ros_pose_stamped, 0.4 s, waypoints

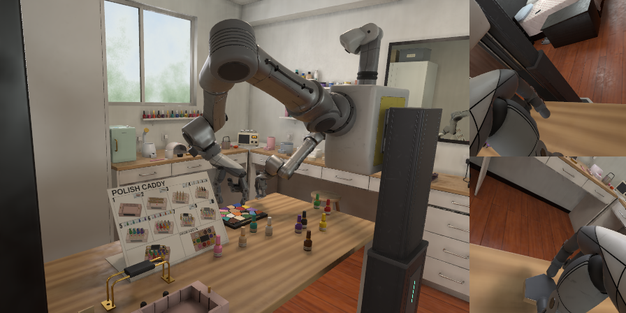R 645 -174 53, 4 -1 -100, 90 -44 4, 17, tips 16 27 123, 18 74 124, 7 47 72, -11 45 64. L 248 434 263, -2 -2 -100, 76 65 -2, 33, tips 13 -17 134, 17 -85 136, 7 -47 80, -11 -43 71. Base. Camera -408 1081 579, 70 -69 -19, -70 -71 3
right_pose: {position: {x: 0.6452, y: -0.1737, z: 0.0526}, orientation: {x: 0.847, y: 0.531, z: 0.013, w: 0.013}}
right_gripper: {position: 0.0175}
right_thumb: {thumb_x: 0.0158, thumb_y: 0.0272, thumb_z: 0.1226}
right_index: {index_x: 0.0180, index_y: 0.0743, index_z: 0.1241}
right_middle: {middle_x: 0.0071, middle_y: 0.0474, middle_z: 0.0719}
right_ring: {ring_x: -0.0108, ring_y: 0.0453, ring_z: 0.0639}
left_pose: {position: {x: 0.2480, y: 0.4342, z: 0.2634}, orientation: {x: -0.416, y: -0.909, z: 0.011, w: 0.005}}
left_gripper: {position: 0.0332}
left_thumb: {thumb_x: 0.0130, thumb_y: -0.0169, thumb_z: 0.1343}
left_index: {index_x: 0.0168, index_y: -0.0853, index_z: 0.1361}
left_middle: {middle_x: 0.0070, middle_y: -0.0473, middle_z: 0.0804}
left_ring: {ring_x: -0.0107, ring_y: -0.0430, ring_z: 0.0709}
base: {forward: 0.0000, left: 0.0000, turn_left: 0.000}

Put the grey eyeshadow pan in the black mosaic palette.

right_pose: {position: {x: 0.6194, y: -0.1035, z: 0.0716}, orientation: {x: 0.734, y: 0.679, z: 0.013, w: 0.006}}
right_gripper: {position: 0.0025}
right_thumb: {thumb_x: 0.0168, thumb_y: 0.0422, thumb_z: 0.1186}
right_index: {index_x: 0.0197, index_y: 0.0593, index_z: 0.1181}
right_middle: {middle_x: 0.0071, middle_y: 0.0482, middle_z: 0.0687}
right_ring: {ring_x: -0.0108, ring_y: 0.0464, ring_z: 0.0609}
left_pose: {position: {x: 0.2482, y: 0.4345, z: 0.2631}, orientation: {x: -0.416, y: -0.909, z: 0.011, w: 0.005}}
left_gripper: {position: 0.0336}
left_thumb: {thumb_x: 0.0132, thumb_y: -0.0169, thumb_z: 0.1343}
left_index: {index_x: 0.0169, index_y: -0.0854, index_z: 0.1361}
left_middle: {middle_x: 0.0070, middle_y: -0.0474, middle_z: 0.0805}
left_ring: {ring_x: -0.0107, ring_y: -0.0432, ring_z: 0.0706}
